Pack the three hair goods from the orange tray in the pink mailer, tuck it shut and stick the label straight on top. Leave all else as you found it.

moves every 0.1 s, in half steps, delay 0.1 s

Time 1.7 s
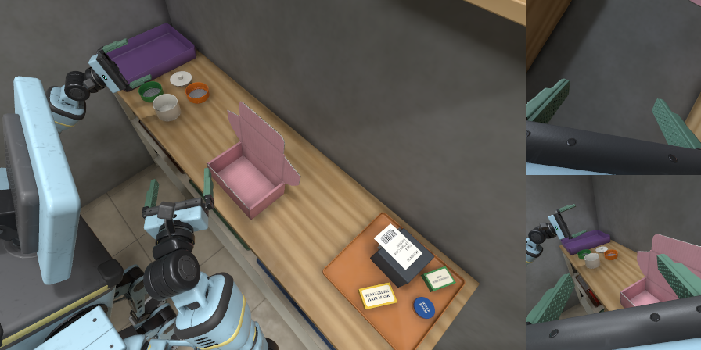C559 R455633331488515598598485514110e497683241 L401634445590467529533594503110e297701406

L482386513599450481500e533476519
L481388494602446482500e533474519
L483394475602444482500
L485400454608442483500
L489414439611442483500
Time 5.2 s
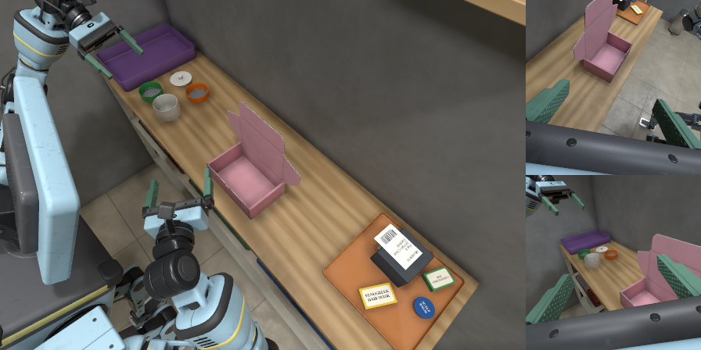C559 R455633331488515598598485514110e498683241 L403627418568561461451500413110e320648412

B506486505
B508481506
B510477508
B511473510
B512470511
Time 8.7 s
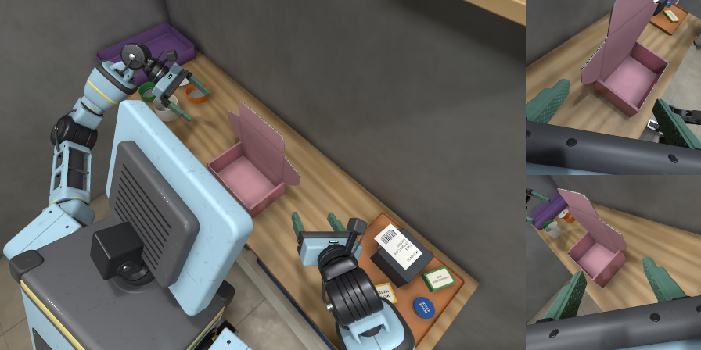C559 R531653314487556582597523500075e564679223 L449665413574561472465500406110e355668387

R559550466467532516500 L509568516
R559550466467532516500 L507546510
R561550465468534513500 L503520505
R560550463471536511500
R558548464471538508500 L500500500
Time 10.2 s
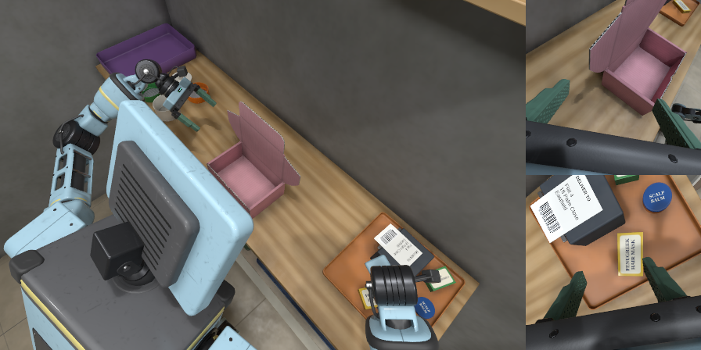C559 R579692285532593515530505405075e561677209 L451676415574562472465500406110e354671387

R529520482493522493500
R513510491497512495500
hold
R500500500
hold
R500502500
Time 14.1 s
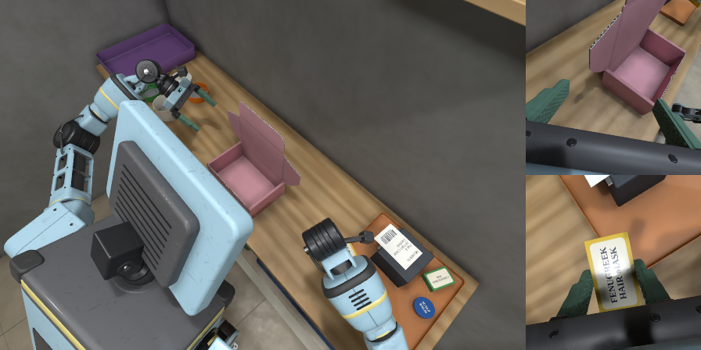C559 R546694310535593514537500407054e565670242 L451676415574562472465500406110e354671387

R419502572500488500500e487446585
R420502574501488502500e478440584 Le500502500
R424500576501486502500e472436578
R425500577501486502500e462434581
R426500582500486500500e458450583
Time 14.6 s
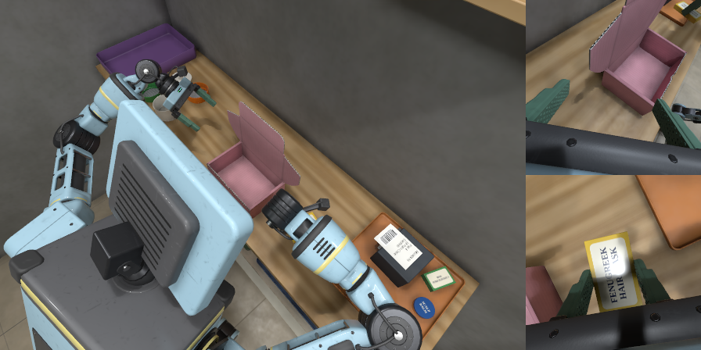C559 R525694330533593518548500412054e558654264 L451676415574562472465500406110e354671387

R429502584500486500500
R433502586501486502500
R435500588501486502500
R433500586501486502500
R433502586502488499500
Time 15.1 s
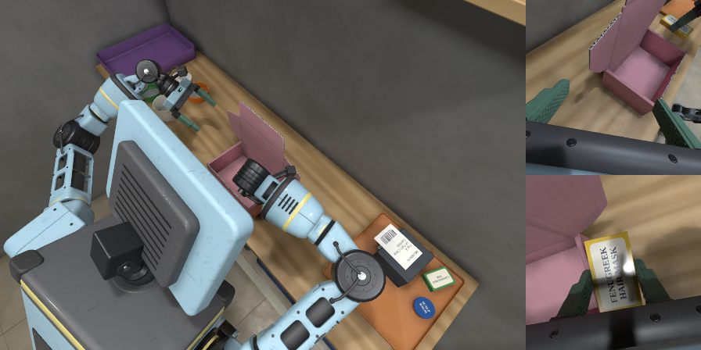C559 R506695353530593521558500419054e544651287 L451676415574562472465500406110e354671387

R433502586502488499500
R438502583501488502500
R453500562501490502500
R472500540503492500500
R487500519
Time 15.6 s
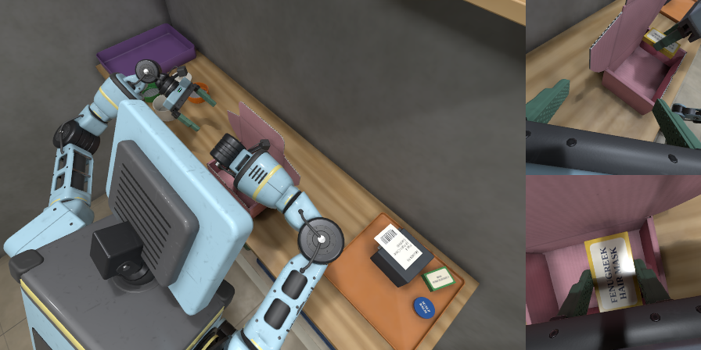C559 R492695371528593524565500424054e529651301 L451676416574562472465500406110e354671387

hold
R500500500500500500500
hold
R500502500
R504514502
R507530503e506510498
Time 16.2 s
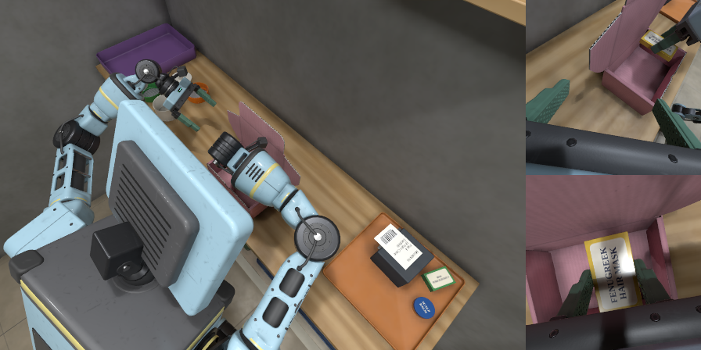C559 R492696372528593525566500425054e528652302 L451676415574562472465500406110e354671387

R506556501e509520499
R503576500
R501584502
R501576502
R500552500
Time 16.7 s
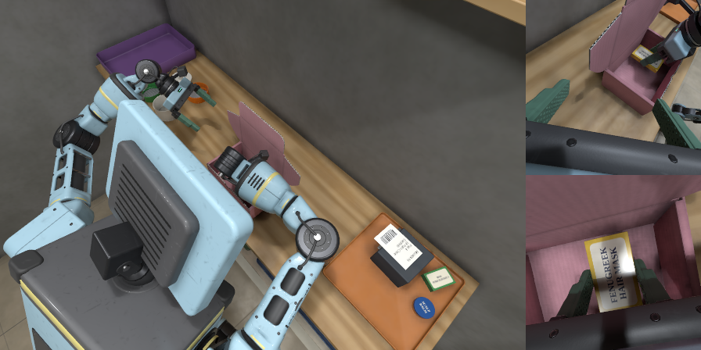C559 R493715372528593525566500425054e530661303 L451676416574562472465500406110e354671387

R499532498500500500513
R499514498
hold
hold
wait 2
R500484500
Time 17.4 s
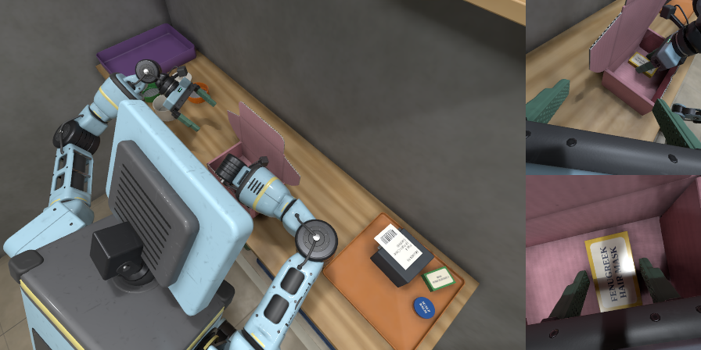C559 R492719372528593525566500425067e530663303 L451676415574562472465500406110e354671387

R500462500
R500432500
R503412498
R518412480
R534428459
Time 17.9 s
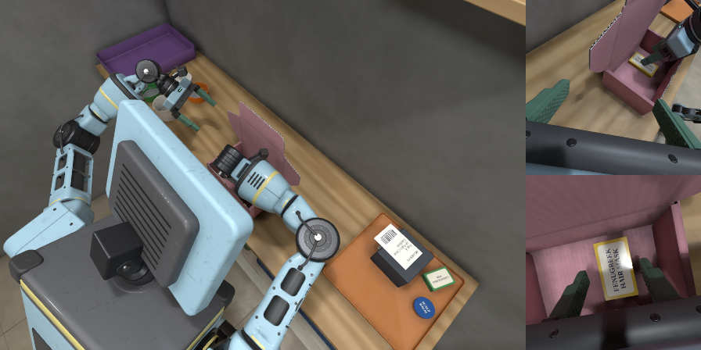C559 R493704371528593525566500425067e531654301 L451676416574561472465500406110e354671387

R554458438500502500500
R566484424
R572498418498504501500e573498419
R572500418e566502417
R575500423498504501500e559504414
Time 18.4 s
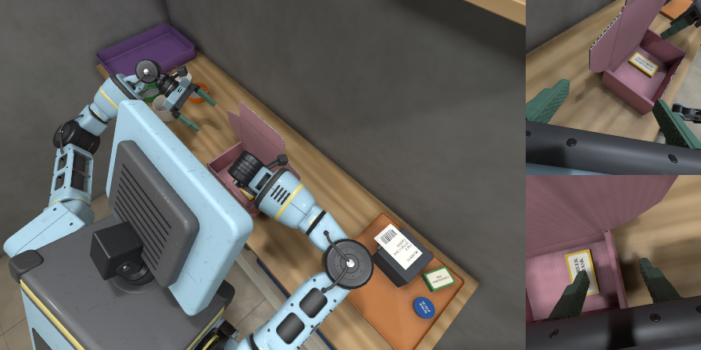C559 R509696353528593525564501423067e548652282 L451676415574561472465500406110e354672387

R581500428498506501493
R588500433498506501500
R591500438497506502500
R594500446497508502500
R597500451498510501500
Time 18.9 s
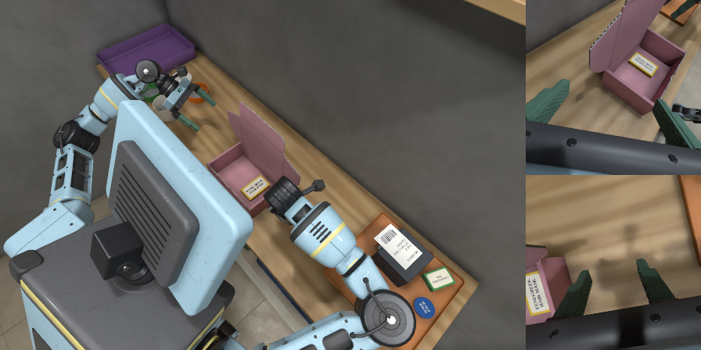C559 R532696335528593522561501420060e561656258 L451676415574561472465500406110e354671387

R598500455498510501500e520510420
R598498458498510501500e513504428
R600498461498510501500
R601498463498510501500
R603498462500510503500
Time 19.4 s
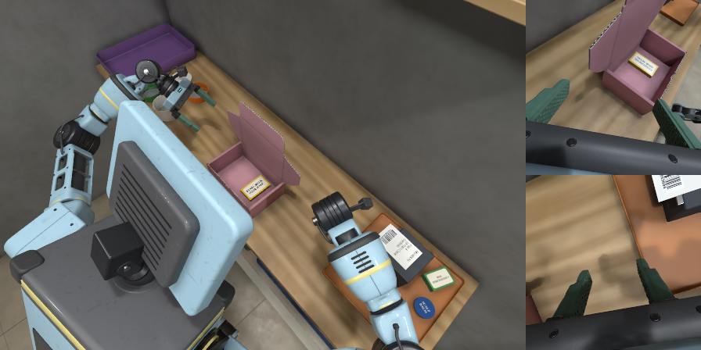C559 R559695324528594518553501415060e564659240 L451676415574562472465500406110e354672387

R602500460500510503500
R602500460498510501500
R600498461498510501500
R600498461498510501500e498498477
R602498460498510501500
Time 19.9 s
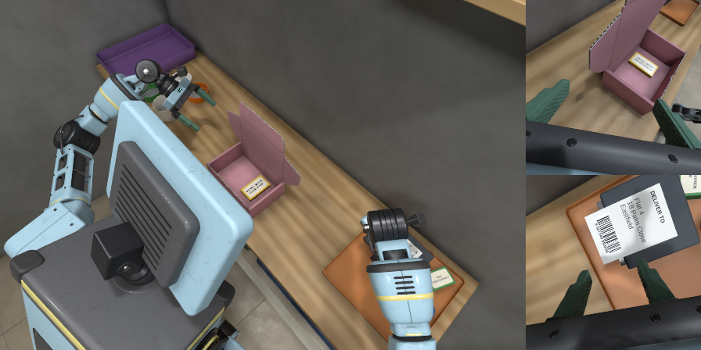C559 R586695313527595515545501411060e565661230 L451676416574562472465500406110e354672387

R602498460500510500500
R600500461498510501500
R603500462498510501500
R601498463498510501500
R597498464500508500500
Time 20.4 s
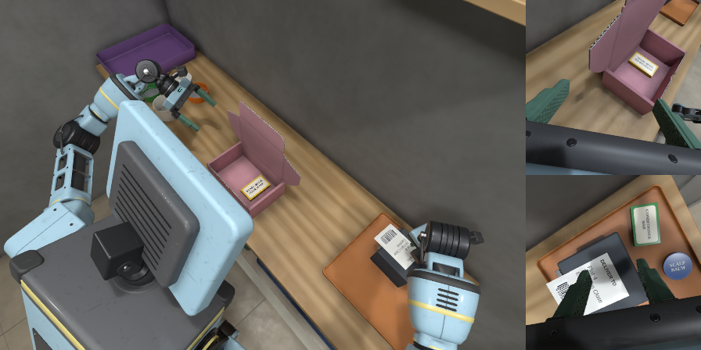C559 R614695303526596511537500407060e565661231 L451676415574562472465500406110e354672387

R591498465500508500500
R572498474499508498500
R546498485
R521498495499502498500
hold
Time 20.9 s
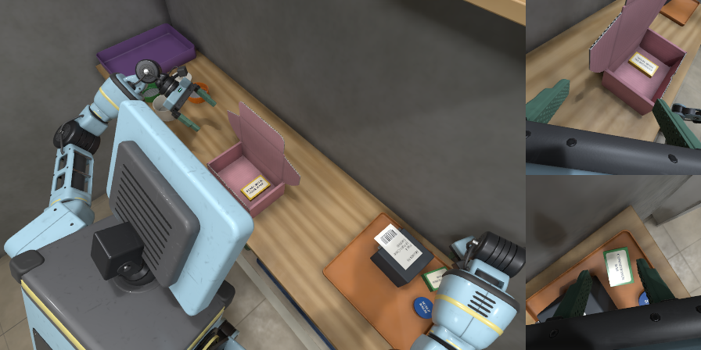C559 R632695296526596509531500405060e565660238 L451676416574562472465500406110e354672387

R501500502500500500500
hold
hold
hold
hold
R500514500500500500503
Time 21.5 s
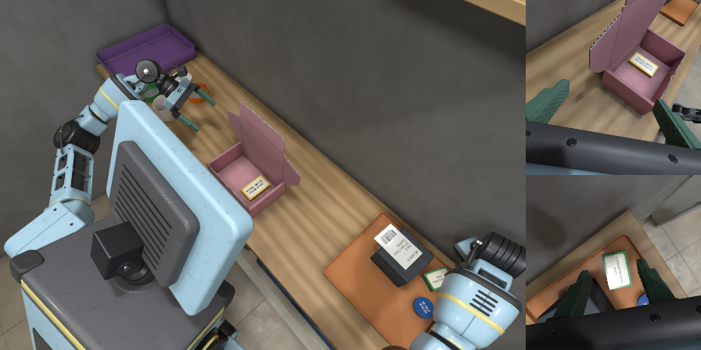C559 R632695296526596509531500405060e565660239 L451676415574562472465500406110e354672387

R501532502
R501562502500502500500e504520488 L500500500
R500582503e504528488
R498588501e504530488
R500580500
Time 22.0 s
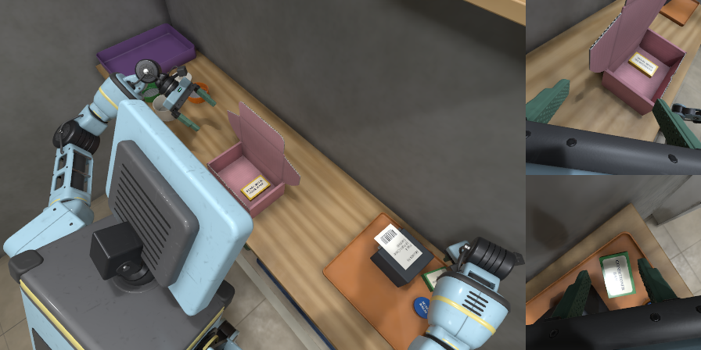C559 R633709296526596508530500405063e565666236 L451676415574562472465500406110e354671387

R500556500
R500534500
hold
R499504498500500500484
hold
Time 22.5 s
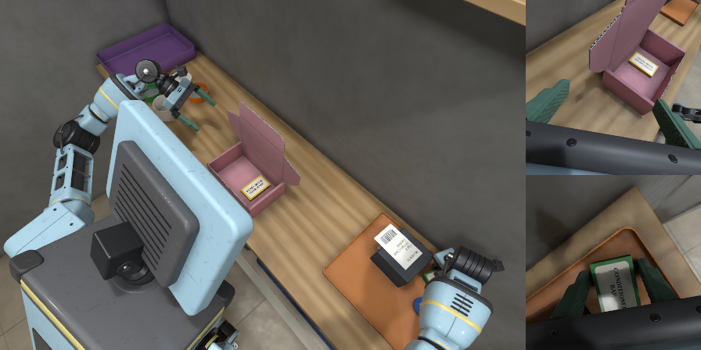C559 R633720296526596508530500405063e566669235 L451676416574562472465500406110e354671387

R502500499
R502500499500500500488
hold
hold
hold
R500484500
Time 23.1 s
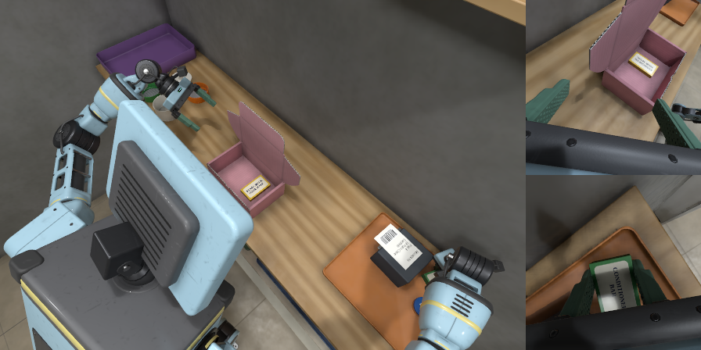C559 R633720296526596508530500405049e566669235 L451676416574562472465500406110e354672387

R500462500
R498432501
R494410502
R476404507498492501500
R453414513498484501500
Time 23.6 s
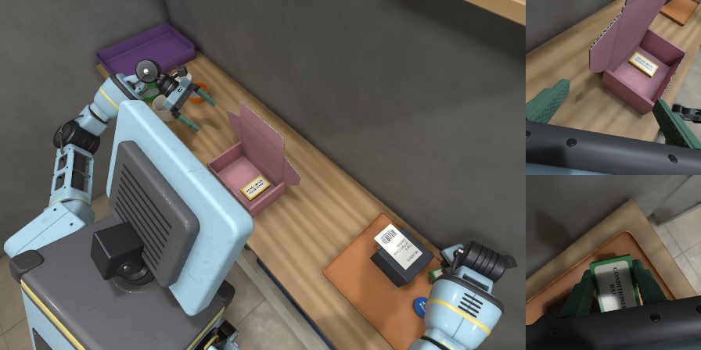C559 R632704296526596509531500405049e565663236 L451676416574562472465500406110e354671387

R428444523498476501500
R408472528500470503500
R397492531498468504500e497496468
R394500533498466504500
R392502534498464504500
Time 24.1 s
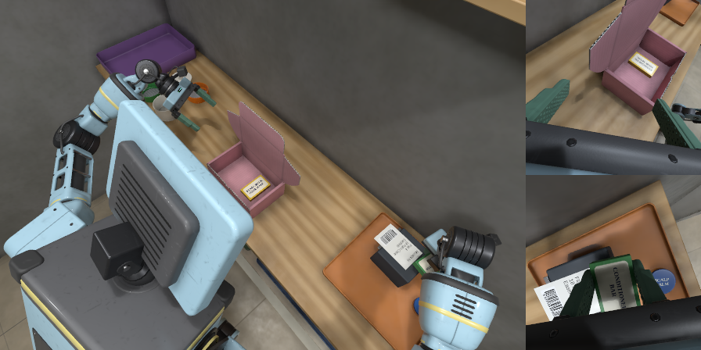C559 R610693303523596513554499416049e565661228 L451676415574562472465500406110e354672387

R391504533498464504500
R393504532498466504500
R393504532498466504500
R392502534498464504500e500492514
R391502536498464504500
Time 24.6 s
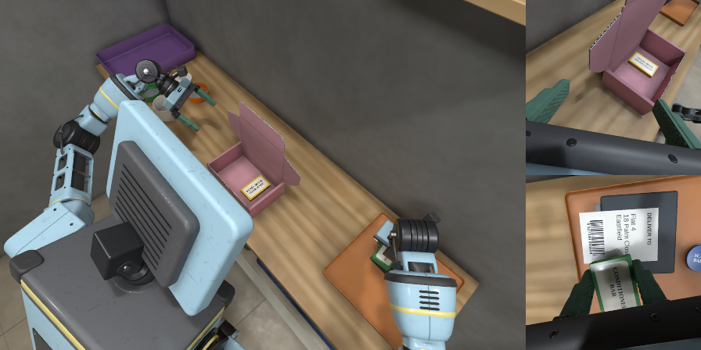C559 R581694311516597518578499437049e565661228 L451676415574562472465500406110e354671387

R392502534498466504500
R393504532498466504500
R393502532498464504500
R393500532498464504500e498488546
R394500530497466502500e495482552
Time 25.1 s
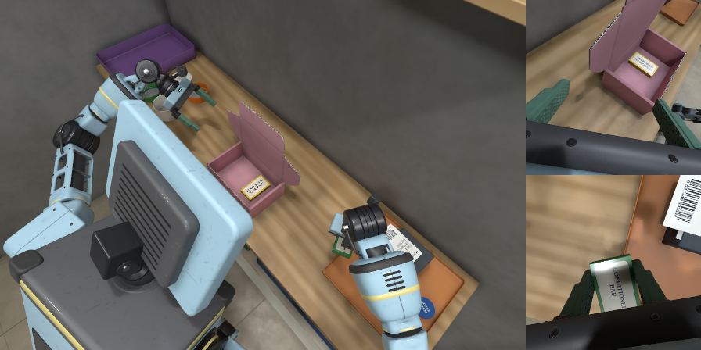C559 R552694320507598520594500465049e565659238 L451676415574562472465500406110e354672387

R395500532497466502500
R396500537500466503500
R396502539500464503500
R403502546500462503500
R408502553500462503500e478488579
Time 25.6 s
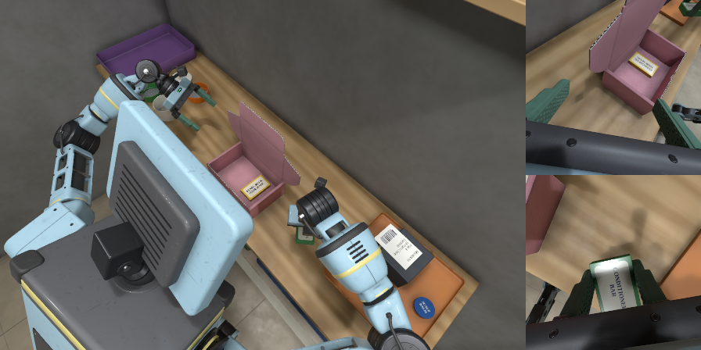C559 R522695331498598519600501501049e562657256 L451676415574562472465500406110e354672387

R415500560502464503500
R421498568504462502500
R428502575506462501500
R436500579506462501500
R441500583507462503500
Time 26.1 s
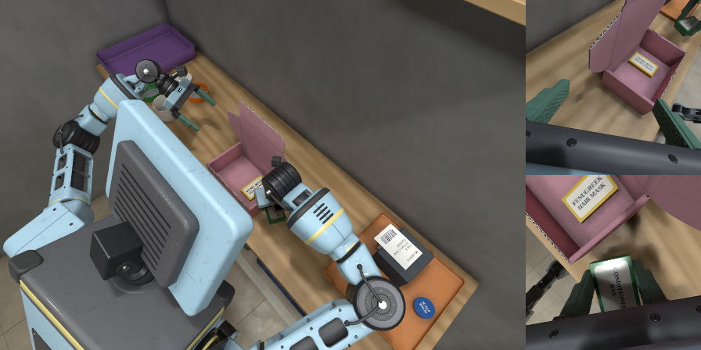C559 R501695349490598519593502536049e552656279 L451676416574562472465500406110e354671387

R446500587508464501500
R449500587508464501500
R454500584507466500500
R464500567507474500500
R478498545506482501500
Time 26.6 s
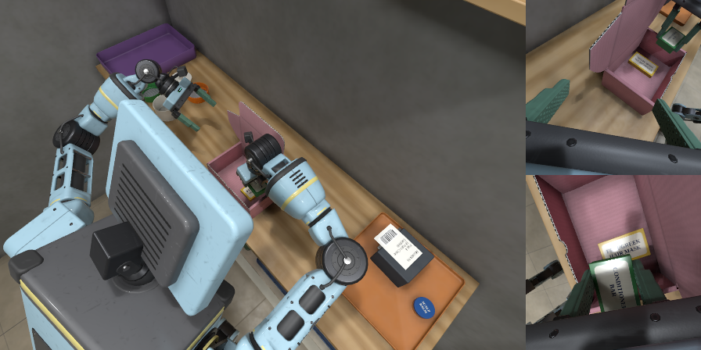C559 R488695369483597520579501562049e538658296 L451676416574562472465500406110e354671387

R491498521
hold
hold
hold
R500512500
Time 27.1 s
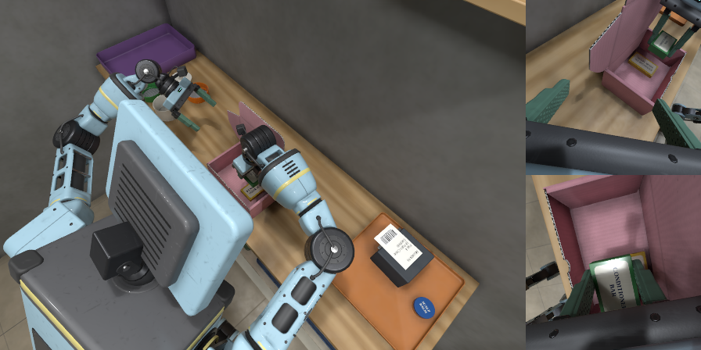C559 R486695373482596521575500566049e536658298 L451676415574562472465500406110e354671387

R501528502
R501550502
R500568500e509530496
R502574499e508528497
R502560499e504526499
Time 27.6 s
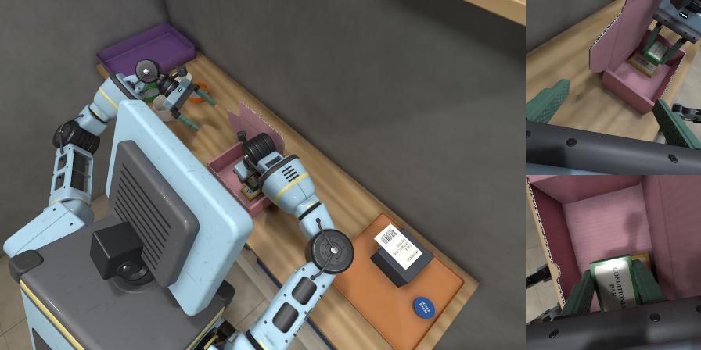C559 R486707373482596521575500566049e537665297 L451676416574562472465500406110e354672387

R500542500
R499530498500500500513
R500512500
hold
hold
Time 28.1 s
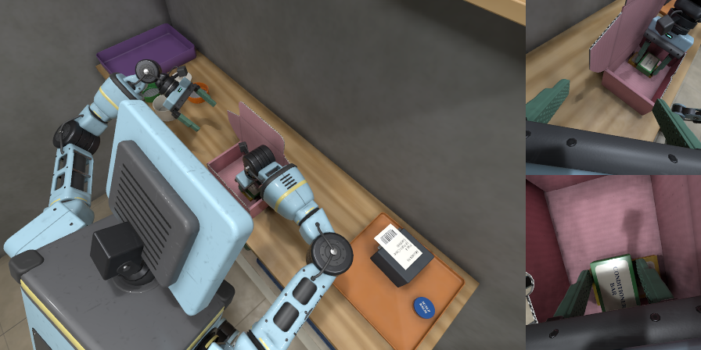C559 R486716373482596521575500566062e538668297 L451676416574562472465500406110e354671387

hold
hold
R500482500
R500460500
R502430499
R509414491
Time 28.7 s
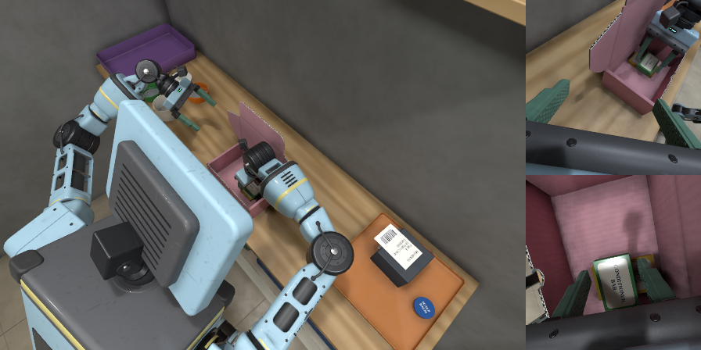C559 R486707373482596521575500566062e537664297 L451676416574562472465500406110e354671387

R529426465500504500500
R552454439501510502500
R568478423503512500500
R572494418503512500500
R573498417501512502500
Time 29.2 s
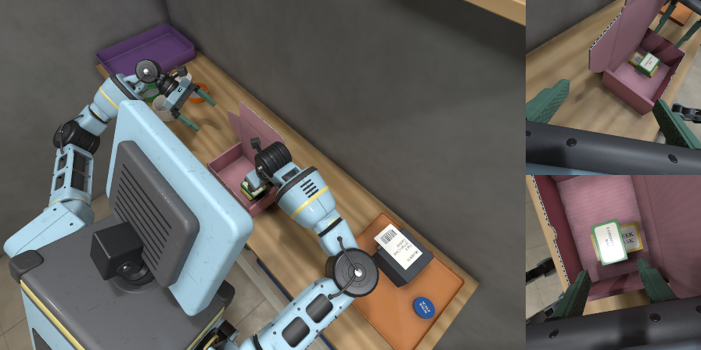C559 R500696358483595525580499560062e550660282 L451676415574561472465500406110e354671387

R574500418501512502500
R578500420501512502500e548504398
R581500421501512502509
R582500425501512502500
R584500428501512502500
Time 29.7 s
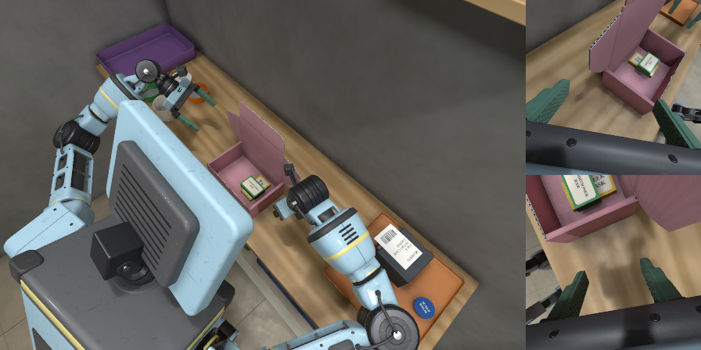C559 R521696337485595528587499550071e563662255 L451676415574561472465500406110e354672387

R586500432501512502500
R589500435501512502500
R590500437503512500500e503506407
R591498438502512499500
R591498438500512500500
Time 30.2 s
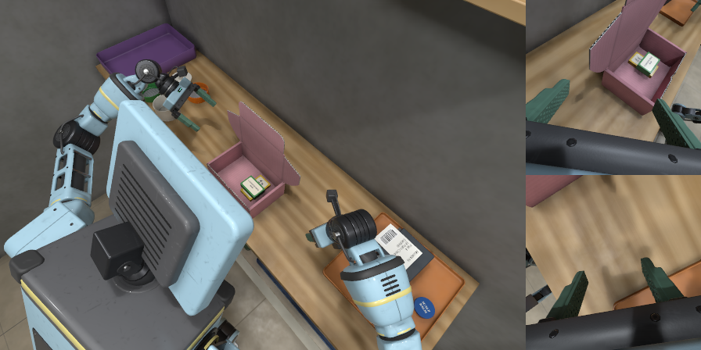C559 R545695320487594532592499540071e565665229 L451676415574562472465500406110e354672387

R593500437501512502500
R593500437503512500500
R591498438503512500500
R591498438503512500500
R591500438503512500500
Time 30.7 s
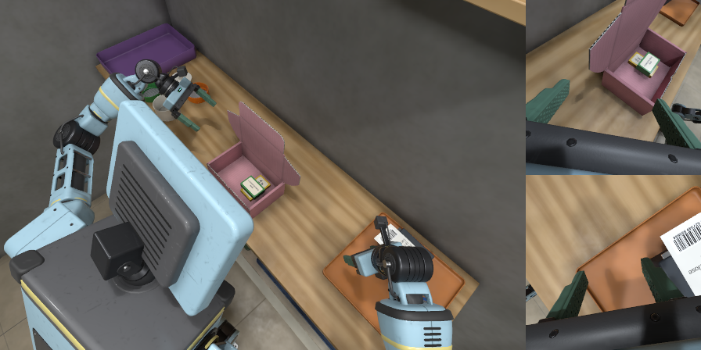C559 R570695303490593536596499529071e562668211 L451676415574561472465500406110e354672387

R591500438501512502500
R593498437501514502500
R591498438502514499500
R591500438502512499500
R591500438503512500500
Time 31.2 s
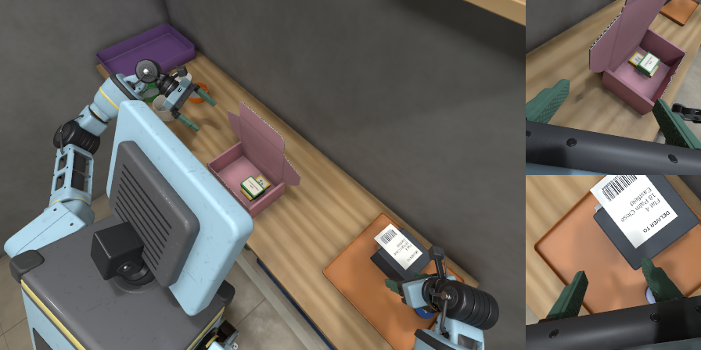C559 R595695286493592539598500518071e559669204 L451676415574561472465500406110e354672387

R586500442503512500500e499494496
R565498457502508499500e502494503
R544500472500506500500e503496505
R521502488e504500502
Re501500502
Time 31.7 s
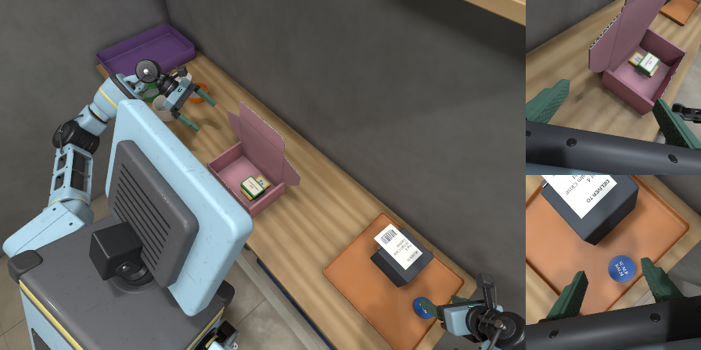C559 R610695276495591540599501512071e559668204 L451676416574562472465500406110e354671387

hold
R500498500
R500502500
R502514499
R502532499
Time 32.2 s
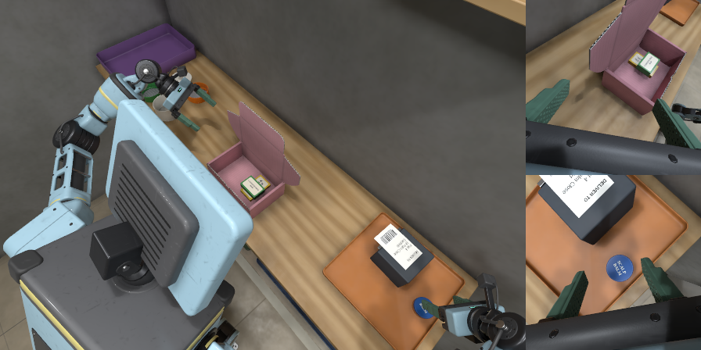C559 R610696276495591540599500511071e559668204 L451676416574562472465500406110e354671387

R504560499
R504582499
R502586499
R500576500
R499556498
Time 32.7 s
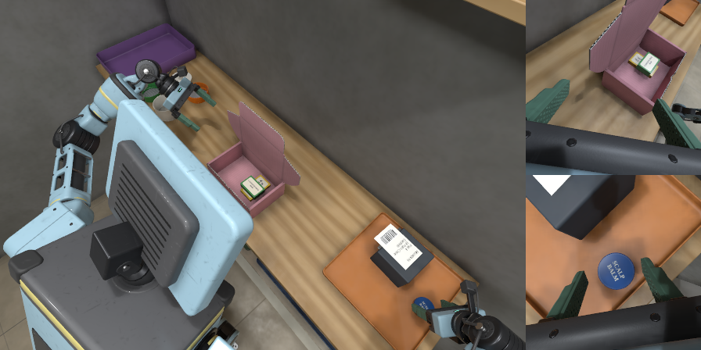C559 R611715276495592540599500511071e558671201 L451676415574562472465500406110e354671387

R500536500
R500516500
R500504500500500500482
R503500500
R503500500500500500477
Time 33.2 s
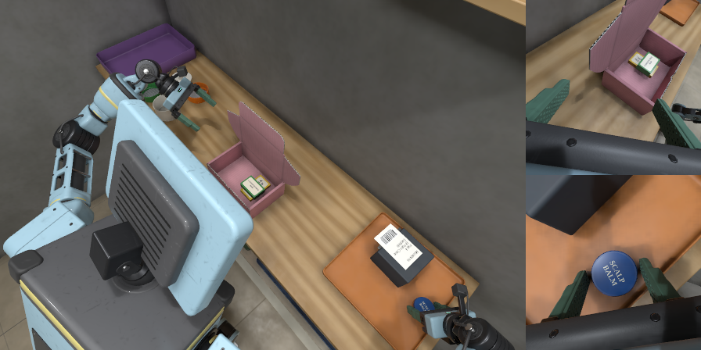C559 R611720276495592540599500511055e558672201 L451676415574562472465500406110e354671387

hold
hold
hold
R501484502
R501462502
R500432500
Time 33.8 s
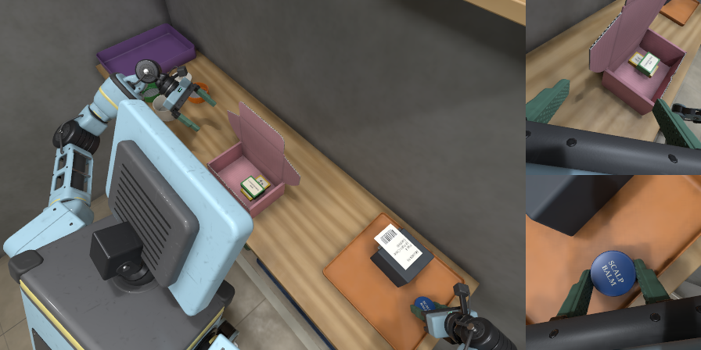C559 R612714276495591540599500511054e558672201 L451676416574562472465500406110e354671387

R497410502
R480404514500498500500
R459414529500496500500
R436442545500494500500e502486506 Le498500501
R420472556500494500500e501490502
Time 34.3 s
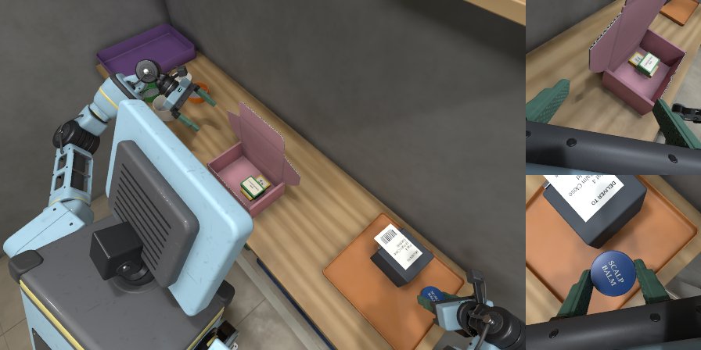C559 R603695281494591540599500514054e559668203 L451676415574562472465500406110e354671387

R413490561500494500500e501496504
R412500562500492500500
R410502563501492502500
R410502563501492502500
R411500565501492502500
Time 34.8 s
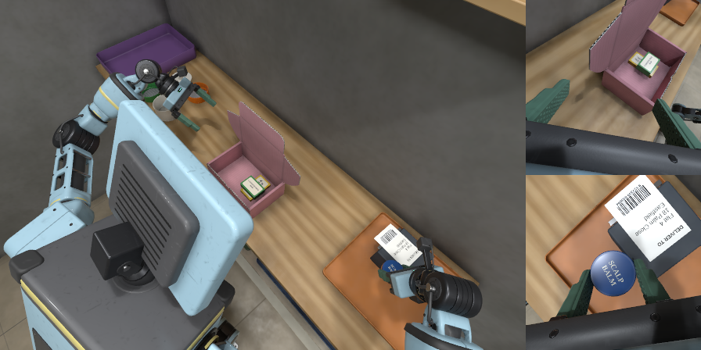C559 R577694300492591540598500521054e561668207 L451676415574562472465500406110e354671387

R410500563500492500500
R410500563500492500500e515492546
R412500562501492502500e514490551
R412500562501492502500e513490560
R412500562500492500500e512492565
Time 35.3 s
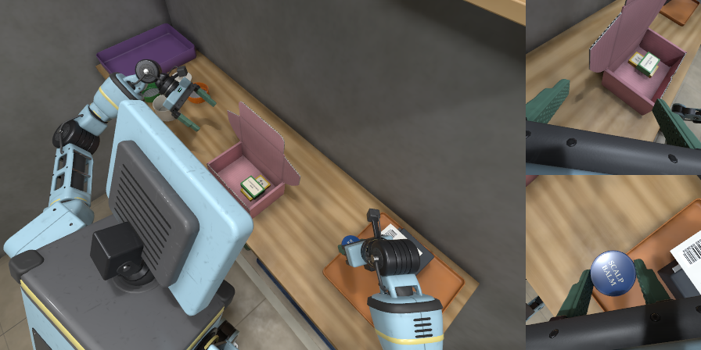C559 R555694315489591539596500527054e564666220 L451676415574562472465499406110e354671387

R411500565500492500500e510490574
R411500565500492500500
R410500563500492500500
R413500561501492502500
R413500564501490502500
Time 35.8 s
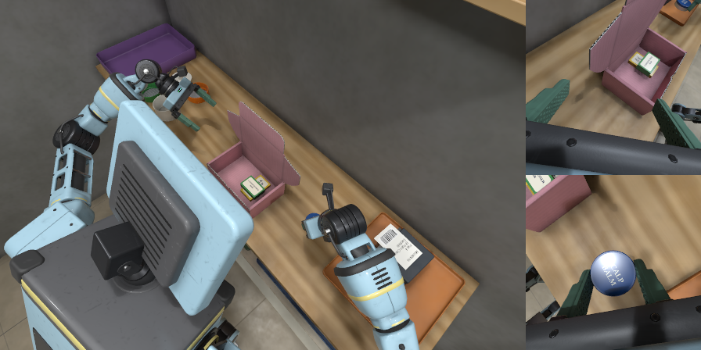C559 R531694332486592538594500534054e565664242 L451676416574562472465500406110e354671387

R415500567500490500500e487484590
R415500570500490500500
R417500570500488500500
R419500572501486502500
R423500574503486500500
